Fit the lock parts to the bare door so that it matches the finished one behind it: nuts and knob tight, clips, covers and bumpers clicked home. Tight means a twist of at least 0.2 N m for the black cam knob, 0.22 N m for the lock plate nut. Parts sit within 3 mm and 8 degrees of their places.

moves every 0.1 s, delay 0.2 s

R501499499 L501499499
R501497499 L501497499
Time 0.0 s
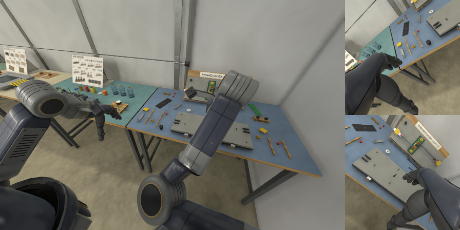C541 R538580337500600500521500598096t515488623i521606624m504606625r487607622l472604602e495577269 L436584332500600500479500402096t515512623i521394624m504394625r487393622l472396602e381579267 E512541

R501491498e500492500 L501491498e500492500
R501484498e500484499 L501483498e500484499
R501477498e500478500 L501477498e500478500
R501473498e500476502 L501473498e500476503
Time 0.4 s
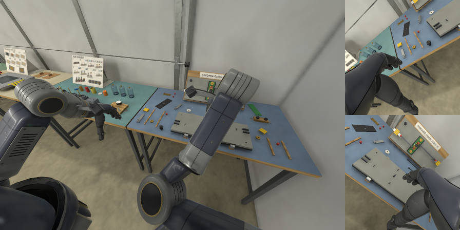C541 R538579337500600500521500598096t515488623i521606624m504606625r487607622l472604602e495577269 L436584332500600500479500402096t515512623i521394624m504394625r487393622l472396602e381579267 E512541

R501476499e500478502 L501475499e500478502
R501479499e500480501 L501478499e500480501
R501481499e500481500 L501481499e500482500
R501480499e500481500 L501481499e500482500
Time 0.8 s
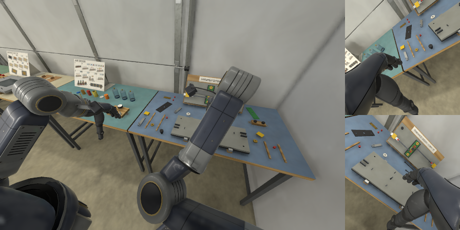C541 R538578337500600500521500598096t515488623i521606624m504606625r487607622l472604602e495576270 L436582332500600500479500402096t515512623i521394624m504394625r487393622l472396602e381578268 E512541

R501481498e500482500 L501481499e500482499
R501482498e500482499 L501481498e500482499
R501485498e500484498 L501484498e501484498
R501491499e500490498 L501490499e501490497
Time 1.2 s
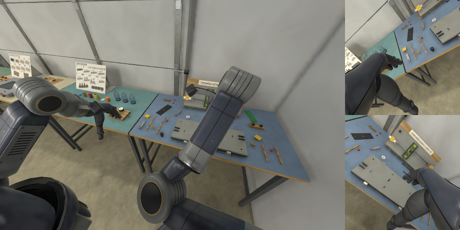C541 R538578337500600500521500598096t515488623i521606624m504606625r487607622l472604602e495576270 L436583332500600500479500402096t515512623i521394624m504394625r487393622l472396602e381578267 E512541

R501497499 L501497499
hold
hold
hold
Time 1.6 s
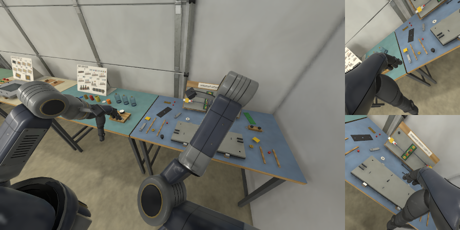C541 R538581337500600500521500598096t515488623i521606624m504606625r487607622l472604602e495578269 L436585332500600500479500402096t515512623i521394624m504394625r487393622l472396602e382580267 E512541

hold
B502500500
B507499502
L501499499 B514498503
B521498505
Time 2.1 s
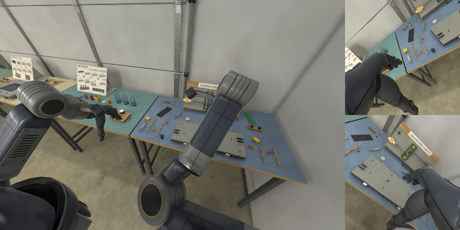C541 R538580337500600500521500598096t515488623i521606624m504606625r487607622l472604602e495578270 L436585332500600500479500402096t515512623i521394624m504394625r487393622l472396602e382579268 E512541

B527497506
B533497508
B539496509
B544496510
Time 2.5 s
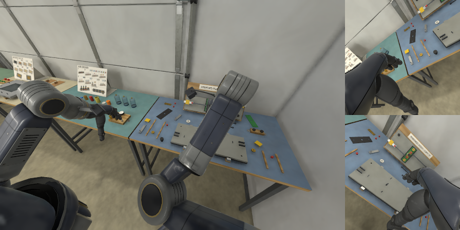C541 R538580337500600500521500598096t515488623i521606624m504606625r487607622l472604602e495578272 L436585332500600500479500402096t515512623i521394624m504394625r487393622l472396602e382579269 E512541

B548495511
B551495512
B554495513
B556495513
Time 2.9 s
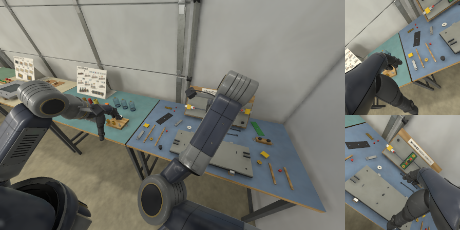C541 R538580337500600500521500598096t515488623i521606624m504606625r487607622l472604602e496578273 L436585332500600500479500402096t515512623i521394624m504394625r487393622l472396602e382579269 E512541

B557494513
B558494513
B558494513
B556495513
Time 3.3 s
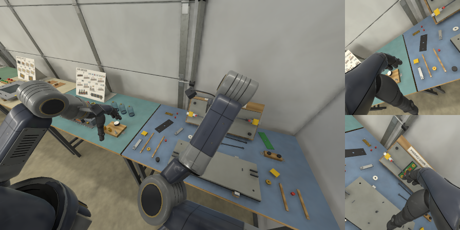C541 R538580337500600500521500598096t515488623i521606624m504606625r487607622l472604602e496578272 L436585332500600500479500402096t515512623i521394624m504394625r487393622l472396602e382579269 E512541

B554495513
B551495512
B547495511
B542495510
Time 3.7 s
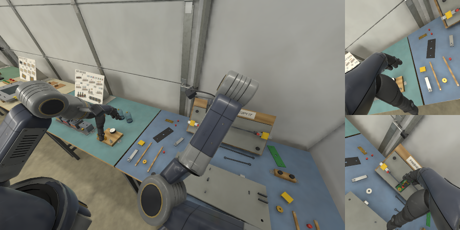C541 R538580337500600500521500598096t515488623i521606624m504606625r487607622l472604602e495577271 L436585332500600500479500402096t515512623i521394624m504394625r487393622l472396602e382579268 E512541

B538496509
B532497507
B526497506
B520498505
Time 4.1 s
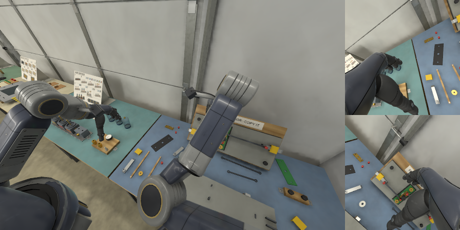C541 R538580336500600500521500598096t515488623i521606624m504606625r487607622l472604602e495577270 L436585331500600500479500402096t515512623i521394624m504394625r487393622l472396602e382579267 E512541

B513499503
B506499501
hold
hold
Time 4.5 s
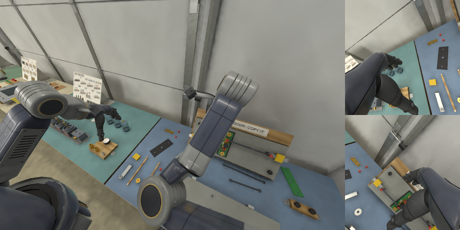C541 R538580336500600499521501598096t515488623i521606624m504606625r487607622l472604602e494577268 L436585331500600500479500402096t515512623i521394624m504394625r487393622l472396602e381579265 E512541

hold
hold
hold
hold
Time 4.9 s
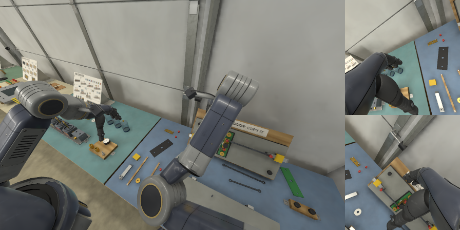C541 R538580337500600500521500598096t515488623i521606624m504606625r487607622l472604602e495578270 L436585332500600500479500402096t515512623i521394624m504394625r487393622l472396602e382579267 E512541

hold
hold
hold
hold
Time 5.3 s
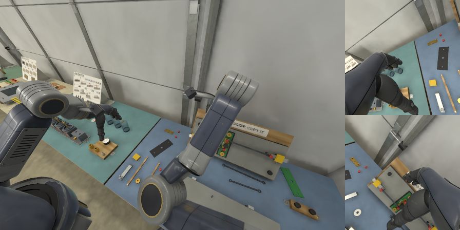C541 R538580337500600500521500598096t515488623i521606624m504606625r487607622l472604602e495577269 L436585332500600500479500402096t515512623i521394624m504394625r487393622l472396602e382579266 E512541

E493512
E477536
E461561
E455572
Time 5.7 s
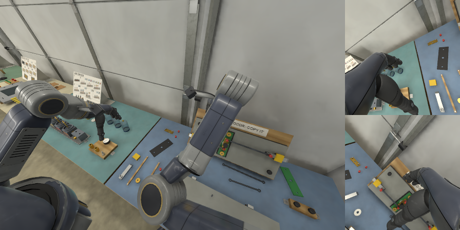C543 R536580338500600500519500598096t515488623i521606624m504606625r487607622l472604602e494577270 L435584331500600500481500402096t515512623i521394624m504394625r487393622l472396602e381579265 E511543

E463560
hold
hold
hold
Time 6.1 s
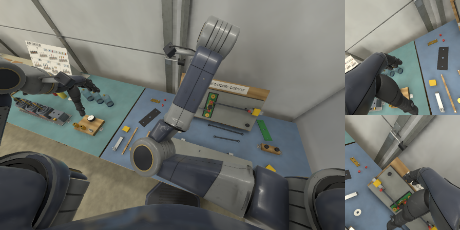C558 R517574347500600500502500600096t515488623i521606624m504606625r487607622l472604602e487572273 L418579324500600500497500400096t515512623i521394624m504394625r487393622l472396602e376573250 E501558

hold
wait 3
Lm500501500
Li498500500m500515500r500508501l500501501
Li496500500m500547485r500538496l502520507
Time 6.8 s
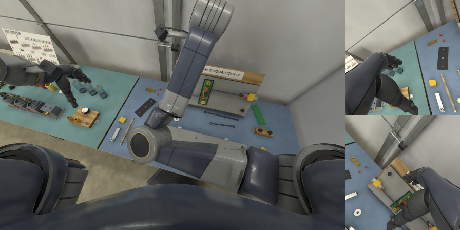C560 R515574348500600500501500600096t515488623i521606624m504606625r487607622l472604602e486571273 L416578323500600500499500400096t515512623i521394624m504394625r487393622l472396602e376573248 E500560

Li495500500m501556465r502563471l505552499
Lm502544453r502555450l507563472
Li498500500m502519463r502529451l505543453
Lr501506472l502516460
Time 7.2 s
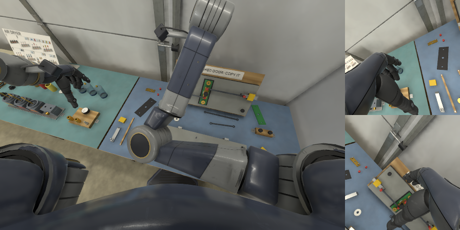C560 R515574348500600500501500600096t515488623i521606624m504606625r487607622l472604602e486571273 L416578323500600500499500400074t515512623i516395624m505451593r489454596l476446602e376573248 E500560

Ll500500483
Lm500500498r500499497l501500497
Rm500499500 Lr500500498l501500498
Ri498500500m500485500r500492501l500499501 Lr500500498
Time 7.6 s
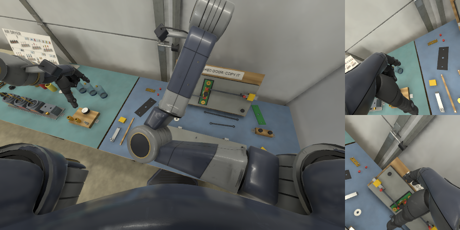C560 R515574348500600500501500600096t515488623i521606624m504606625r487607622l472604602e486571273 L416578323500600500499500400072t515512623i516395624m506456575r490460568l479462563e376573248 E500560

Ri496500500m500453485r500462496l502480507
Ri495500500m501444465r502437471l505448499 Ll500500499
Rm502456453r502445450l507437472 Ll500500499
Ri498500500m502481463r502471451l505457452
Rr501494471 Ll500499499
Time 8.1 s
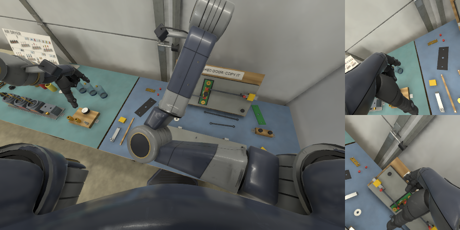C560 R515574348500600500501500600077t515488623i517605624m505554602r488555608l475568608e486571273 L416578323500600500499500400072t515512623i516395624m506456574r490460566l479462561e376573248 E500560

Rl500500481
Rr501501497
R500500494t500508501i499492501m500500499r500501498l501500498 Lt500492501i500508501
R498500486t500512501i499489501 Lt500488501i500511501
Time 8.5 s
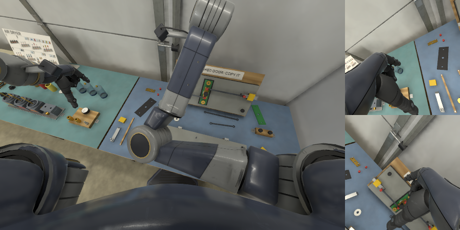C560 R515574348500600500501500600072t515488623i516605624m506544575r490539567l478539562e486571273 L416578323500600500499500400072t515512623i516395624m506456574r490460566l478461560e376573248 E500560

R498499485t500513501i500488501 Lt500488501i500512501
Rt500506500i500494500 Lt500490498i499513492
R500499497 Lt500491495i499507497
R501500499t500511501i500489501m500500499r500500499l500500498 Lt500494495i500506493
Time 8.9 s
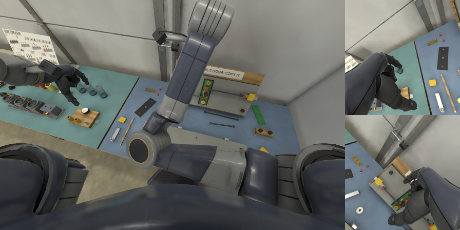C560 R514574344500600500501500600053t515500624i515593625m506544574r490540566l479539560e486572270 L416578323500600500499500400054t515500624i516407625m506456574r490460566l478461560e376573248 E500560

Rt500502500i500498500m500500501r500500501l500500499 Lt500496494i500501497
Rt500501500m500500501r500500501 Lt500491501i501511496m500500499r500499499l501500499
Rr500500501 Lt500500499i500500499m500501500r500499500l501500500
R502499497 L502498497t497500498m500500501
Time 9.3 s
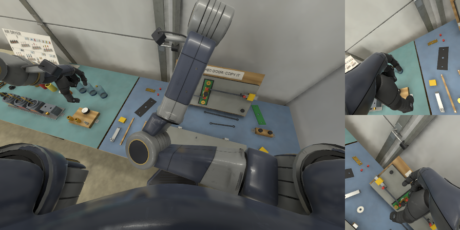C560 R514574344500600500501500600044t515506625i515587626m506544574r490540566l479539559e485572270 L416578323500600500499500400041t516492618i515416618m506456574r490460566l478461560e376573248 E500560

Rm500500499 Lt498503496m500500501r500500501
R502499498 Lt500501498
hold
hold
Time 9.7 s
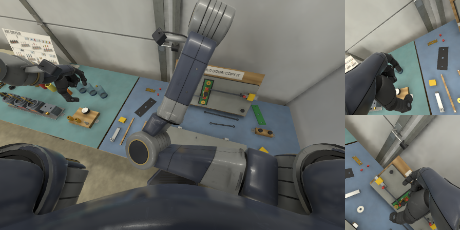C560 R514574344500600500501500600048t515503624i515590625m506544575r490540566l479539559e485572270 L417578323500600500499500400039t513491617i515416617m506456575r490460566l479461560e376573248 E500560

hold
R502499500
R502497501501501501500
R503495503503501502500
R505493506504502503500e504503508
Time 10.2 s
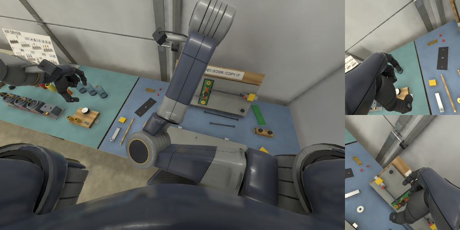C560 R514573344499600500501500600048t515503624i515590625m506544574r490540566l479539559e486572271 L417578323500600500499500400040t515491617i515416617m506456575r490460566l479461560e376573248 E500560

R507490509505503504500e507506513
R508487511507503505500e509505516
R509485512508503506500e510506517
R510483513510503506500e512508518
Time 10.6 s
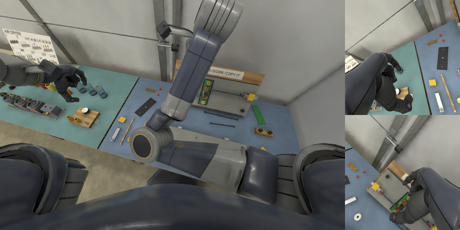C560 R516569349494599508505492600048t515503624i515590625m506544574r490540566l479539559e488574276 L417578323500600500499500400040t515491617i515416617m506456575r490460566l479461560e376573248 E500560

R511480514511504506500e515508520
R512477514511504507500e517508522
R513476514512503508500e521510524
R514475513513502507500e523510524
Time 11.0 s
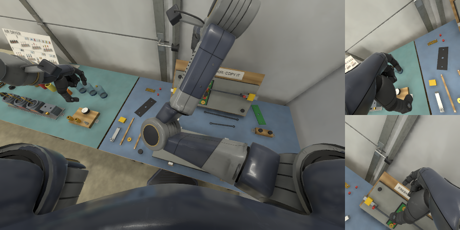C560 R520560356486596524512478597048t515503624i515590625m506544574r490540566l479539559e494577285 L417578323500600500499500400040t515491617i515416617m506456575r490460566l479461560e376573248 E500560

R514473512513501507500e525510524
R513473510513500507500e529512524
R511474507513499506500e533513523
R510476505512498506500e536513522
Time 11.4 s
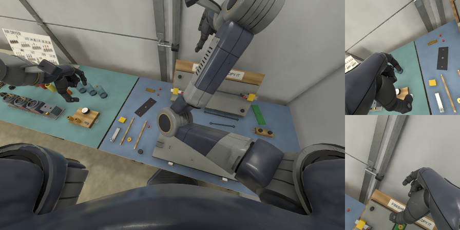C560 R525548363477588542517461590048t515503624i515590625m506544574r490540566l479539559e506581295 L417578322500600500499500400040t515491617i515416617m506456575r490460566l479461560e376573248 E500560

R508479502511496506500e540513520
R506483499510494505500e543513517
R504486497508494504500e545513514
R504489494506494503500e547511512
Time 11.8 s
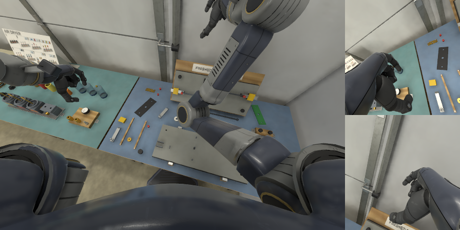C560 R528539365468577555516447584048t515503624i515590625m506544574r490540566l479539559e523586304 L416578322500600500499500400040t515491617i515416617m506456575r490460566l479461560e376573248 E500560

R504489491506496500500e548507510
R506486490507500498500e549502509
R507485491507503496500e548497508
R506488491506505494500e547493506
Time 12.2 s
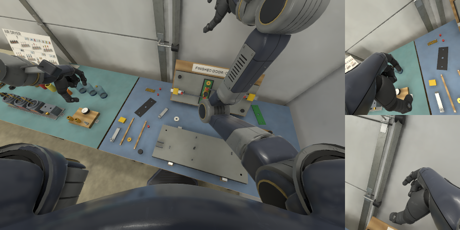C560 R529533362465572560512440579048t515503624i515590625m506544574r490540566l479539559e544589309 L416578322500600500499500400040t515491617i515416617m506456575r490460566l479461560e376573247 E500560

R506493492505506493500e548492503
R506500493504506493500e549492499
R507508495503506493500e549492494
R510515497501506493500e550492489
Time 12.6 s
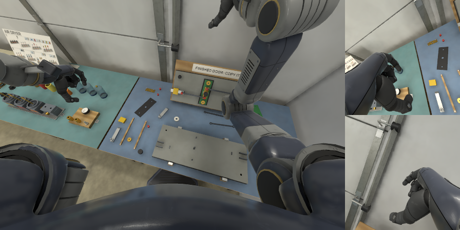C560 R532530359479570568512432573048t515503624i515590625m506544574r490540566l479539559e566586311 L416578322500600500499500400040t515491617i515416617m506456575r490460566l479461560e376573247 E500560

R515523500499506493500e551492484
R520529501497507494500e551494479
R525535501495507496500e549494473
R527539499493507497500e545495470
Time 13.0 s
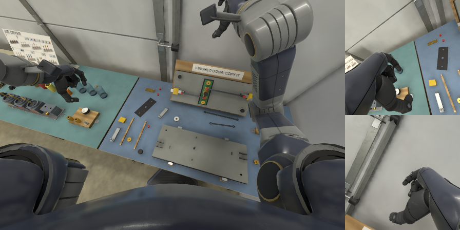C560 R538540360494572569512432572048t515503624i515590625m506544574r490540566l479539559e588582304 L416578322500600500499500400040t515491617i515416617m506456575r490460566l479461560e376573248 E500560

R529542497492507498500e541495467
R530545494491507499500e538494464
R531548491490508501500e534494462
R533548487489508502500e530495460
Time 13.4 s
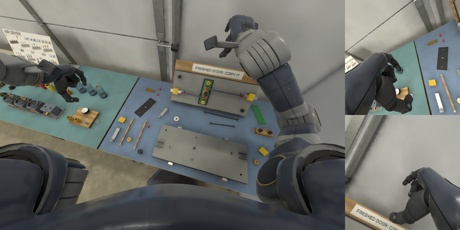C560 R551560359503579561518440578048t515503624i515590625m506544574r490540566l479539559e606580289 L416578322500600500499500400040t515491617i515416617m506456575r490460566l479461560e376573248 E500560

R533548484488508503500e525494461
R531546481489509505500e521495461
R528543479490509507500e516497461
R526539478490509509500e512500462
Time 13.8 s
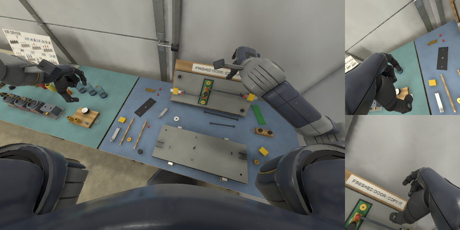C560 R565581352506589546532455583048t515503624i515590625m506544574r490540566l479539559e618578271 L416578323500600500499500400040t515491617i515416617m506456575r490460566l479461560e375573248 E500560

R523535477491509510500e508502464
R519531477492509511500e506502466
R515528478493508511500e503502468
R513525479494508511500e501502470
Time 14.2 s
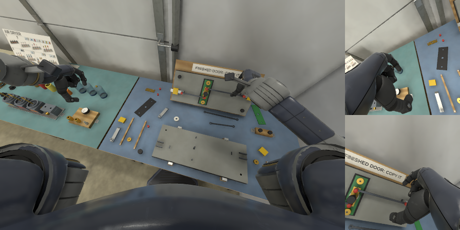C560 R574598342497594534549472582048t515503624i515590625m506544574r490540566l479539559e622579254 L416578323500600500499500400040t515491617i515416617m506456575r490460566l479461560e375573248 E500560

R511522480495508510500e500502473
R508519481495507509500e499502477
R506516483496507508500e499502479
R504514485497506508500e498501481
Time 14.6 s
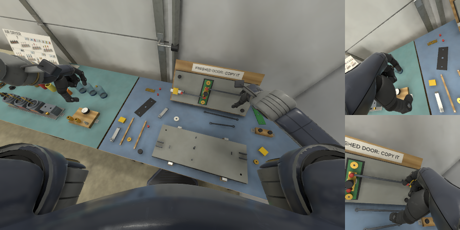C560 R579608333486595527562487578048t515503624i515590625m506544574r490540566l479539559e622580241 L416578323500600500499500400040t515491617i515416617m506456575r490460566l479461560e375573248 E500560

R503512487497505507500e498501484
R503509489498504505500e497501488
R502507491498504504500e499501491
R501504493499503503500e499500494
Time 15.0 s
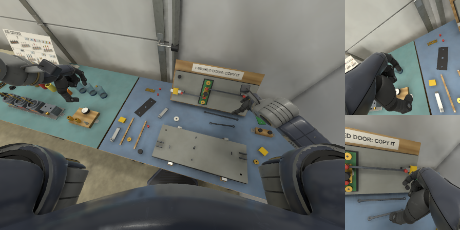C560 R580614328478594525569497573048t515503624i515590625m506544574r490540566l479539559e621581234 L416578323500600500499500400040t515491617i515416617m506456575r490460566l479461560e375573248 E500560

R500502496499501502500
R501501498
R501500499
hold
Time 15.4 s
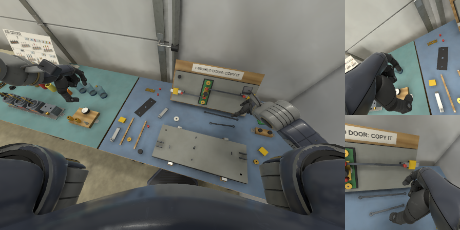C560 R580615326476594524571500571048t515503624i515590625m506544574r490540566l479539559e620581232 L416578323500600500499500400040t515491617i515416617m506456575r490460566l479461560e375573248 E500560

hold
hold
hold
R499499499
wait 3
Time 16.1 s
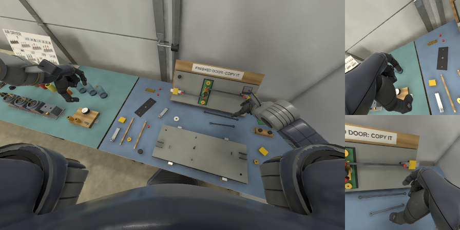C560 R580615326476594524571500571048t515503624i515590625m506544574r490540566l479539559e620581232 L416578323500600500499500400040t515491617i515416617m506456575r490460566l479461560e375573248 E500560

R509502503 L504507503501498499500
R518505507 L508516507502495499500
R524506509 L511522510502493499500
R529507511 L512525512502491498500
R537509514e502493495 L514532516503489497500
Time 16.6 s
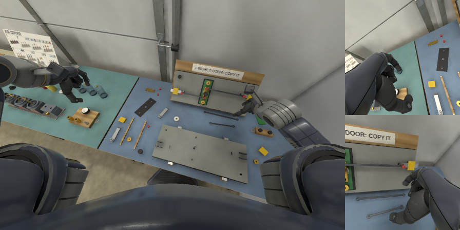C560 R585617328476594524571500571048t515503624i515590625m506544574r490540566l479539559e620580230 L419583325501600501504501400040t515491617i515416617m506456575r490460566l479461560e377577250 E500560

R544510518e503492499 L517540519504487497500
R549511520e503493503 L520545522504486496500
R552513521e504493508 L522547523504485495500
R554514522e505494512 L522549524504484495500
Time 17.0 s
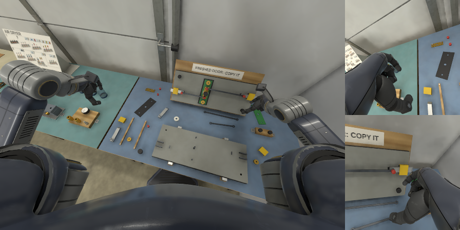C560 R602621336475594524570501571048t515503624i515590625m506544574r490540566l479539559e621577230 L425598333505600506522505403040t515491617i515416617m506456575r490460566l479461560e382588254 E500560

R554513522e505495517 L521549524504484495500
R553513522e504496521 L521549524504484495500
R553514522e503498525 L521549523504484495500
R551518521501501499500e501503529 L521549523503485494500
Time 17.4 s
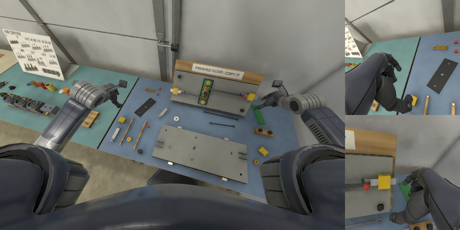C560 R626627346475594523570501571048t515503624i515590625m506544574r490540566l479539559e623574237 L435620345511598513545507411040t515491617i515416617m506456575r490460566l479461560e393601260 E500560

R548524520e498508531 L521549524503485494500
R539532516e495513532 L519547523503485494500
R528538512 L517543521502486494500
R515538506 L514536517502489494500
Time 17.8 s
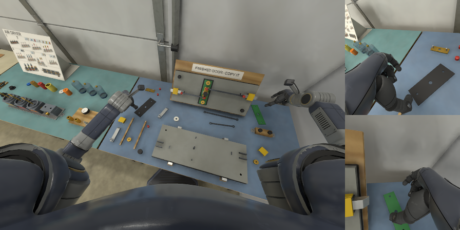C560 R648637355475594524571500571048t515503624i515590625m506544574r490540566l479539559e623577250 L445642356516597520564505424040t515491617i515416617m506456575r490460566l479461560e406611266 E500560

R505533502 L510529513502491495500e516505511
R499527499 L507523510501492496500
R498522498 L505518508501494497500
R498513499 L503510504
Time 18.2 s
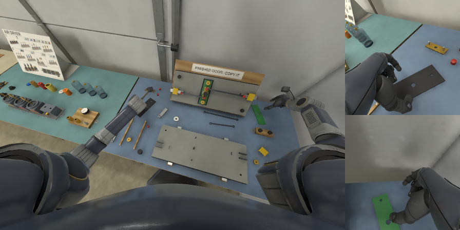C560 R654652358475594524571500571048t515503624i515590625m506544574r490540566l479539559e618585256 L451657363520595525576501435040t515491617i515416617m506456575r490460566l479461560e414614270 E500560

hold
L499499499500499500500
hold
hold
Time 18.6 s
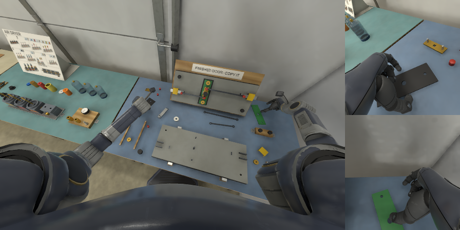C560 R654657358476594524571500570048t515503624i515590625m506544574r490540566l479539559e617587257 L453660365521594526578500438040t515491617i515416617m506456575r490460566l479461560e415614272 E500560

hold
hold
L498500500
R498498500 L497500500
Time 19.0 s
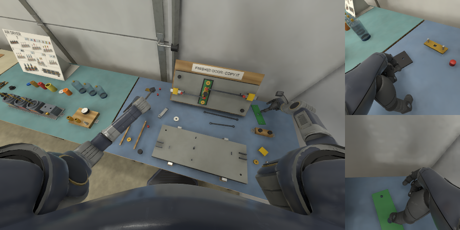C560 R654657358476594524571500570048t515503624i515590625m506544574r490540566l479539559e617587258 L453660365521594526579500439040t515491617i515416617m506456575r490460566l479461560e416614272 E500560

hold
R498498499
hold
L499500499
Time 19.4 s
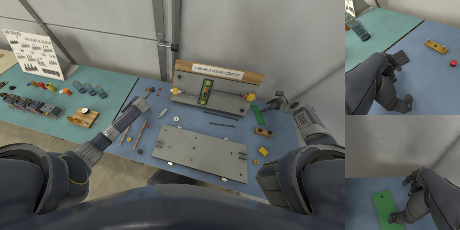C560 R654657358476594524571500570048t515503624i515590625m506544574r490540566l479539559e617587258 L453660365521594526579500439040t515491617i515416617m506456575r490460566l479461560e415614272 E500560

L495500500
L486500501500498500500
L478499502500496500500
L471499503500495500500e492497497
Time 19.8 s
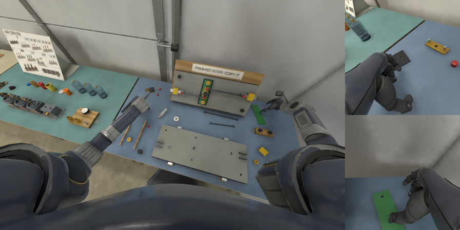C560 R654657358476594524571500570048t515503624i515590625m506544574r490540566l479539559e617587258 L450661366520594527580500439040t515491617i515416617m506456575r490460566l479461560e415614271 E500560

L468500504501495500500e491496497
L468500504501494499500e492497497
L469500503500494499500
L473500503500495500500
